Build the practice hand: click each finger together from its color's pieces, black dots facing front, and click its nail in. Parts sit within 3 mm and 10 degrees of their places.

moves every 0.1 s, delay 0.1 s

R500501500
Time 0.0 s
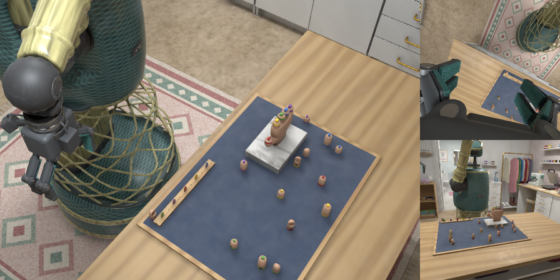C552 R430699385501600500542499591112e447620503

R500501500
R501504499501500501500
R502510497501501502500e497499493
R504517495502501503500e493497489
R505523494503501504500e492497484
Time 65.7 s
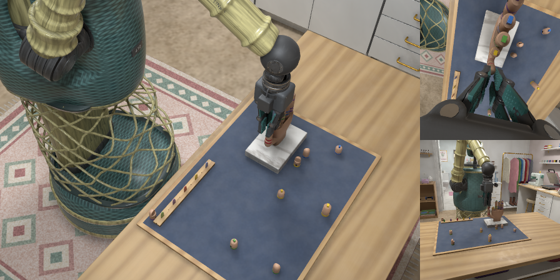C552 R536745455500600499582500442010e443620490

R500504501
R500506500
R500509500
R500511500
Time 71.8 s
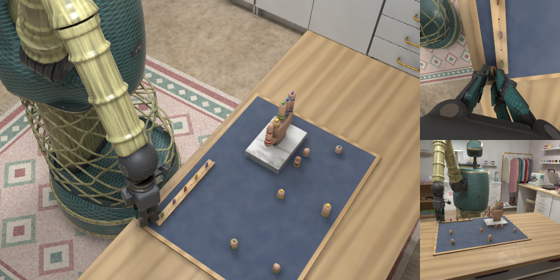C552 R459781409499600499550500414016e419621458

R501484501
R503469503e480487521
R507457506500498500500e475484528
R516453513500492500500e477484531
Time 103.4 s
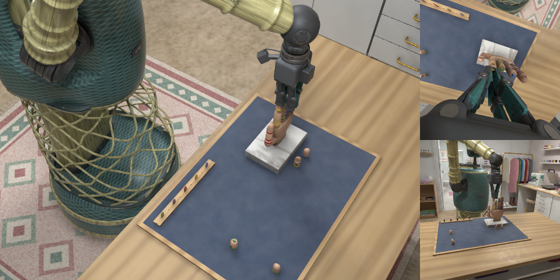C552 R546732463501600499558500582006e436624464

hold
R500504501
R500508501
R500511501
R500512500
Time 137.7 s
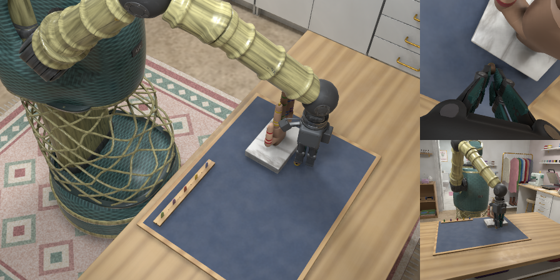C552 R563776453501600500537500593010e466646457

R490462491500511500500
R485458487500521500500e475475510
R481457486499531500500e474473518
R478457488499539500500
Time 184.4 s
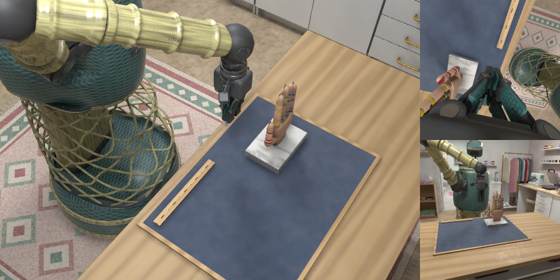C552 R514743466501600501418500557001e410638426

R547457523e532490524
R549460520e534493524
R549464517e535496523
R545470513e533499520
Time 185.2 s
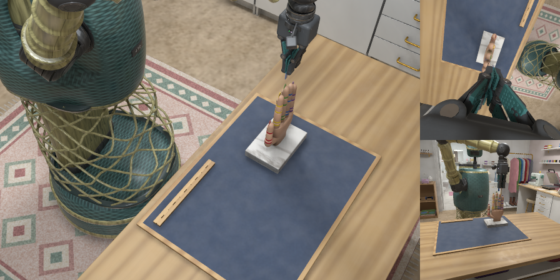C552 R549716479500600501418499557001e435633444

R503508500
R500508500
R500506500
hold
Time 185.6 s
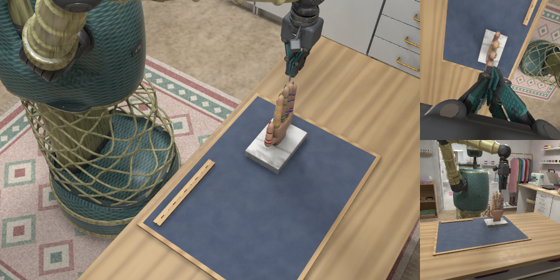C552 R551718479501600502418500557001e438634445

hold
hold
R500505500
R500508499
R500510499
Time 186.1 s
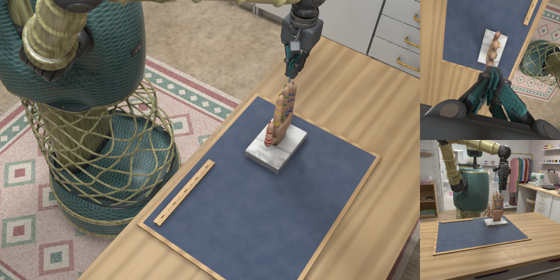C552 R551720479501600501418500557001e438634445

R501509499
R501509500
R500508500
R500508500
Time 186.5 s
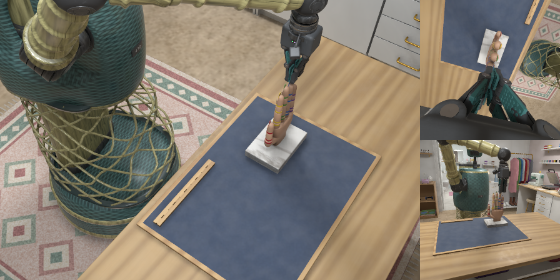C552 R551723479501600502418500557001e439635444

R500510500
R500511500
R500511500
hold
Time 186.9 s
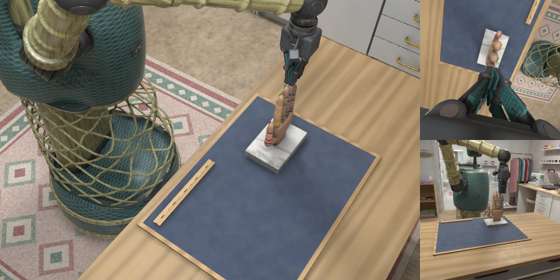C552 R551725479501600501418500557001e440635444

hold
hold
R500504500
R500500500
R500499500
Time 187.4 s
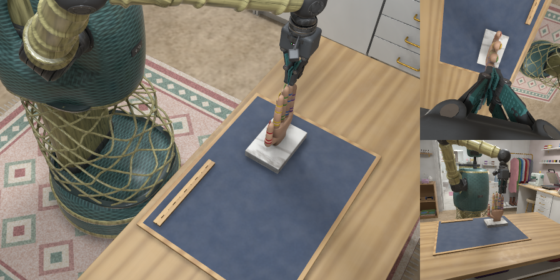C552 R551725479501600501418500557001e440635445

hold
hold
R500499501499500500510
R500499501499500500507
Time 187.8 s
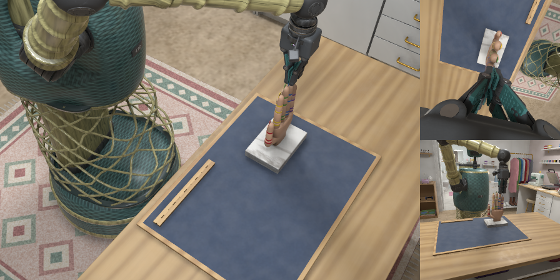C552 R551725479501600502418500557001e439636444

hold
hold
R500497500
R500489500e497500498
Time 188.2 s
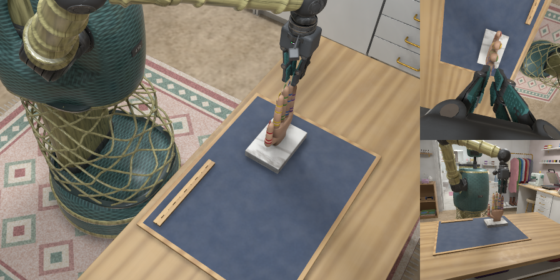C552 R551724479501600501418500557013e439635445

R492479502500500500540
R478470504500500500540
R465468507500500500540
R455474509500500500540
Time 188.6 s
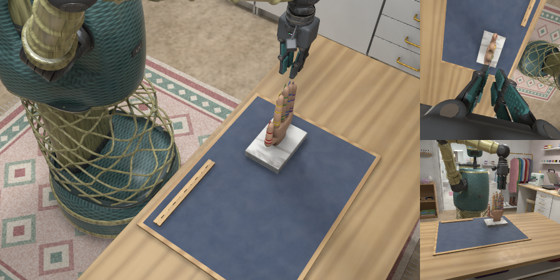C552 R548718479501600501418500557016e433633444

R456484508500500501540e460490494
R463491507500500501540e468495494
R473496506500500501536
R483500504
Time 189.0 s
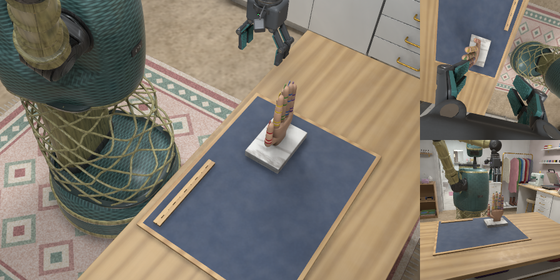C552 R529707483501600501418501557096e417628443

R491502502
hold
hold
hold
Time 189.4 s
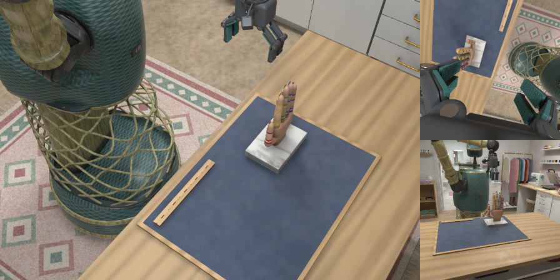C552 R524707483501600501418500557112e412627442

hold
hold
hold
hold
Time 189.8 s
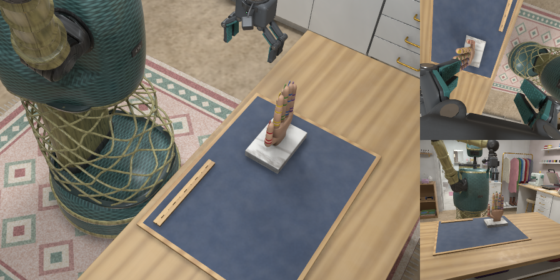C552 R524707483501600501418500557112e413627442

hold
hold
hold
hold
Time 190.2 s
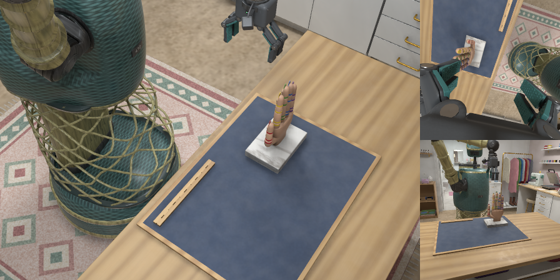C552 R524707484501600501418500557112e413627442

done
